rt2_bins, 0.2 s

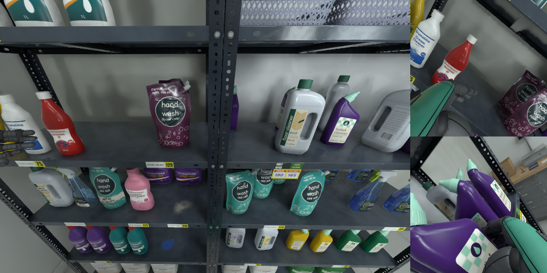R 495 -804 84, 97 -1 -25, -1 -100 0, 80, tips 14 -3 125, 20 91 126, 3 92 125, -13 91 121, -28 89 109. L 328 390 153, 56 -79 -26, -82 -58 0, 96, tips 15 17 120, 21 -109 123, 4 -112 123, -13 -112 119, -28 -109 99. Base. Camera 93 0 299, 89 1 -46, 1 -100 0

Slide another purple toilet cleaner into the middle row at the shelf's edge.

0 137 128 126 128 128 128 83 128 128 128 128 128 128 128 128 128 128 128 128 128 128 128 128 128 128 128 128 128 1 128 128 128 128 128 128 128 128 128 128 128 128 128 128 128 128 128 128
